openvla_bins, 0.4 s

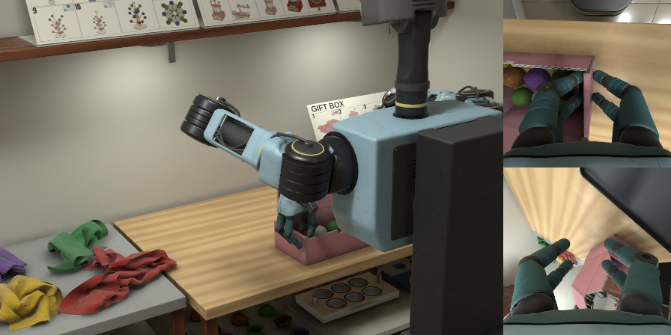R 284 -11 2095, -61 80 1, 74 57 -36, 46, tips 19 -31 131, 19 31 131, -19 31 131, -19 -31 131. L 120 179 1835, 15 91 39, -84 33 -44, 8, tips 19 15 131, 19 -9 132, -19 -11 131, -19 15 131. Base. Camera 827, -3 -95 -32

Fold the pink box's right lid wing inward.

128 128 128 128 128 128 105 128 128 128 128 128 128 128 128 128 128 128 128 128 131 129 128 128 128 0 127 106 116 128 158 105 128 158 106 128 98 108 128 128 128
